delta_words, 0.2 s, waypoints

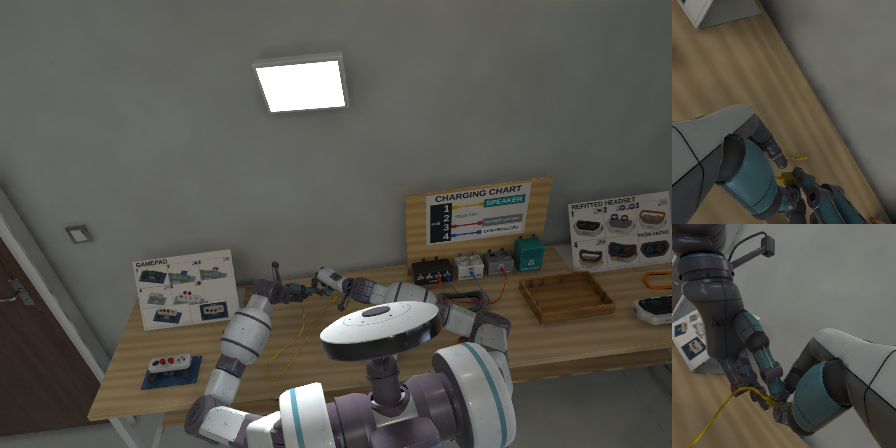R -219 1224 1317, -50 78 38, -53 -63 58, 0, tips 21 44 153, 25 68 155, 9 55 79. L -244 1230 1304, 84 41 36, 54 -72 -44, 15, tips 22 -33 153, 23 -84 155, 8 -54 93. Base. Camera 2186, -7 57 82, 99 12 0

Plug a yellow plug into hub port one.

R right 0t502512497i502487496m500500500 L right 2 down 1 away 1 tipaway 0t500499500i500501500m501499500 B500500500
